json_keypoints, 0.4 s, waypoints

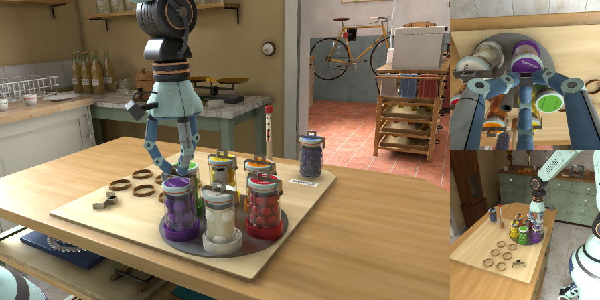R 346 -109 147, 0 0 -100, 54 84 0, 13, tips 0 -16 147, 17 9 147, -7 5 143. Base. Camera -143 -511 366, 81 51 -30, 52 -85 -4
{"arm": {"points": [345.8, -108.7, 267.1, 336.7, -123.2, 147.2, 354.6, -95.0, 147.0], "thumb": [0.0, -15.9, 146.8], "index": [17.2, 9.4, 146.8], "middle": [-7.0, 4.8, 143.5]}, "base": [0.0, 0.0, 0.000]}

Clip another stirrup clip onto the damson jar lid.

{"arm": {"points": [345.9, -108.8, 257.9, 340.4, -117.6, 137.9, 351.1, -100.7, 137.8], "thumb": [1.0, -5.7, 142.4], "index": [5.9, -2.6, 139.8], "middle": [-4.9, 3.7, 142.1]}, "base": [0.1, 0.0, 0.000]}
